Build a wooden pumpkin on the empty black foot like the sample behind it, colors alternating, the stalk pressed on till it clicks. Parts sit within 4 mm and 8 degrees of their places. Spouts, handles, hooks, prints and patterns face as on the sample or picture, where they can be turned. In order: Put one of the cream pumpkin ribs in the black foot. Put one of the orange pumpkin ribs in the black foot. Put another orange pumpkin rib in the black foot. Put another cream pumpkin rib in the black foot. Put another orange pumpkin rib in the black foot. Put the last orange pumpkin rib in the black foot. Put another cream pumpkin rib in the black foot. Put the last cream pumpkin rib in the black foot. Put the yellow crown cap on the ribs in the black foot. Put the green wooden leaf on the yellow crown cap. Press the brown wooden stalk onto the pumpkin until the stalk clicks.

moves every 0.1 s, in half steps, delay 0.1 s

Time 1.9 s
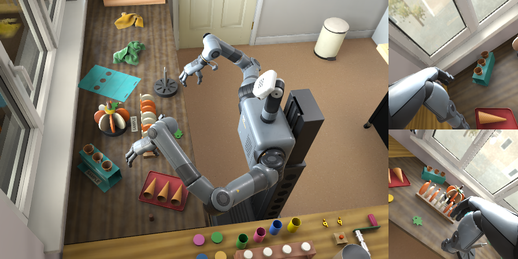C551 R502805578500600500401500483048t517513624i526578625m506579625r487540567e586811618 L454799453499600500596501527096t517513622i529394623m506393625r482393621e534777391

Rt500509500i500495500m500489500 L517476407499490498500e545502455
Rt500509500i500495500m500495500 L516476405500490500500
Rt500502499m500498499 L516478405500490500500
Rt501514496i499490498m500492497r500500498 L517476407499490498500
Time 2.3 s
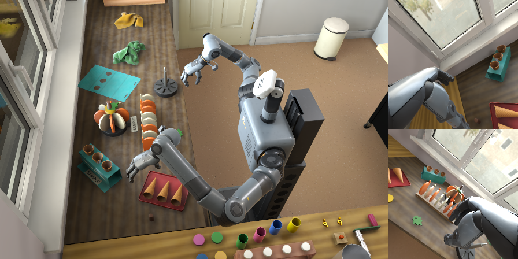C551 R502805578500600500401500483027t517524624i525568625m506568624r487540567e586811618 L458793429499600500594501535096t517513622i529394623m506393625r482393621e544777381

Rt500501500i500499500m500499500r500501500 L517476407499490498500
Rt501511498i500496499m500496499r500500499 L517474407500490500500
Rt499496502i500504501m500503502r500500501 L517476407500490500500
Rm500502501 L517478407500490500500
